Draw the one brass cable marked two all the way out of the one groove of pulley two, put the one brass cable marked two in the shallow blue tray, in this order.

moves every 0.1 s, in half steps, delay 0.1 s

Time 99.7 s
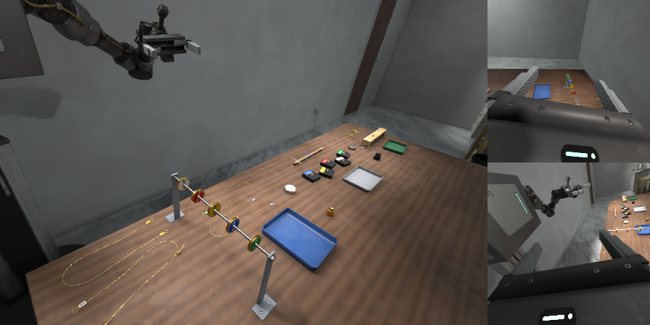C530 R378525304533507594594507466110e290537244 L458517419556507417417512445110e391545521

hold
B502500495
B506500484
B511500467
L504502494 B516499451
R501502493 B521499438
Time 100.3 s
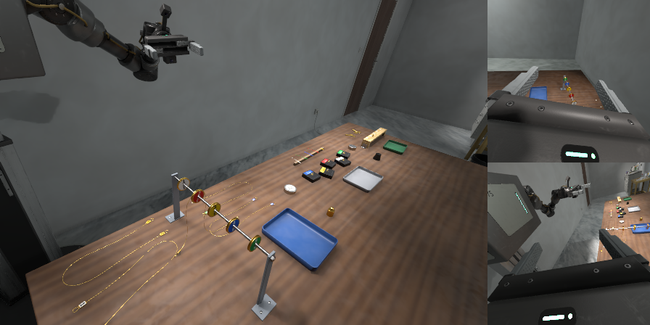C530 R374524298541507591591507459110e282537245 L463517406549507413413512452110e404545513

L501500493 B524498430
B526498426
R498500501 B525498427
B523499435
B520499443
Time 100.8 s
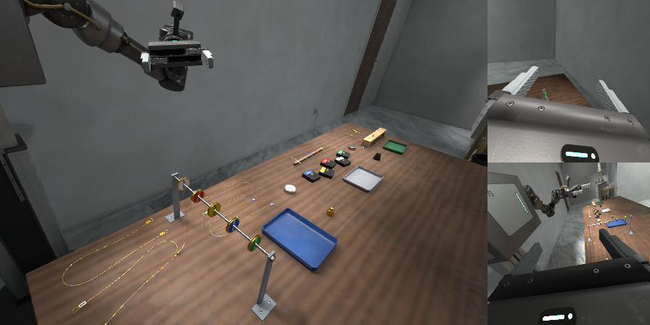C530 R358525279562507578578507438110e256537252 L472517361526507404404512475110e441545480

B516499455
B510500470
L500498504
R503498505 L500498509
hold
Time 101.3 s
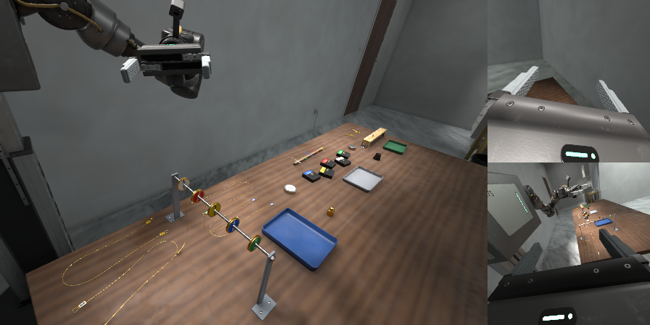C530 R351525273569507572572507431110e247537255 L472517345517507402402512484110e453545466

hold
hold
hold
hold
hold
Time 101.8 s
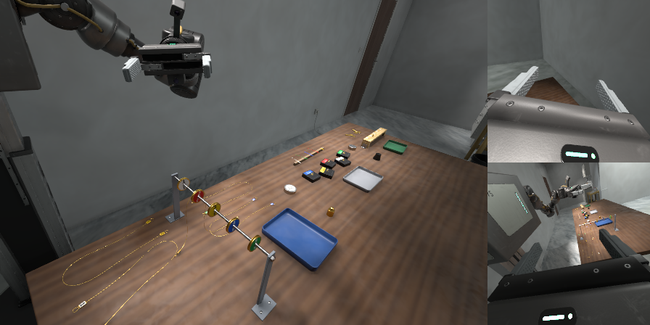C530 R352525273569507572572507431110e248537255 L472517346517507402402512484110e452545467

hold
R500500500
hold
L500504500500500500496
L503520507503504501500
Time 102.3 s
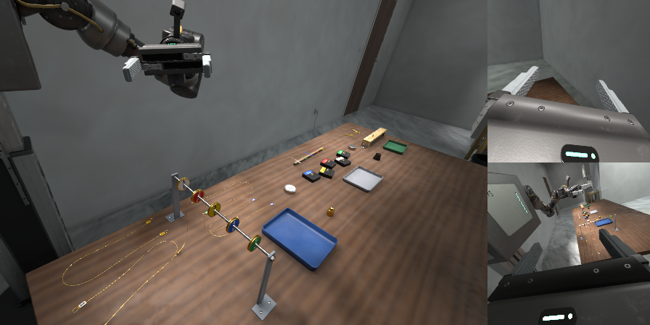C530 R352525274569507572572507431110e247537255 L472517346517507402402512484110e452545467

L509542514507508501488
L515570522512514503500
L518592529517518503490
L523606533520520504500
L521608534520520504491
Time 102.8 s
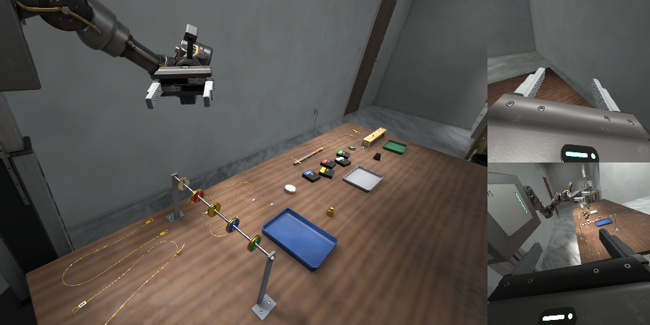C530 R352525274569507572572507431110e247537255 L476535351505518402401511497087e446547471

L521610534520520504500
L522610536520520504490
L524612535520522504500
L524610535520522504491
L524610535521520503500
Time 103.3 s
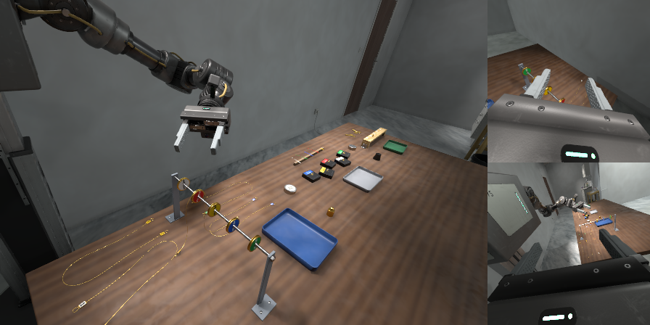C530 R352524274569507572572507431110e247537255 L480560359488532406401508515062e447543473

L523610538521520503492
L520608537519520502500
L521598534519518502495
L518578527516514501500
L514554520512510501500
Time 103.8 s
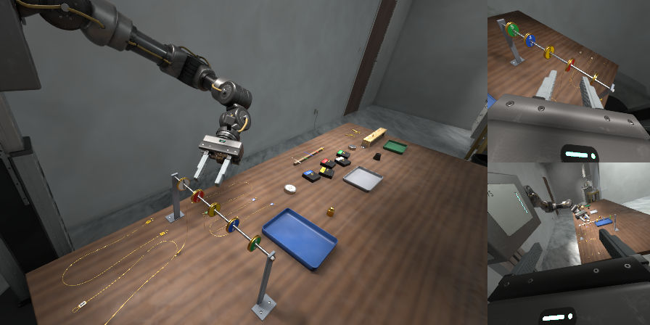C530 R352525274569507572572507431110e247537255 L486585368473545415405502532046e457536468

L505530511
L500510504503502501500
L498500501
hold
hold
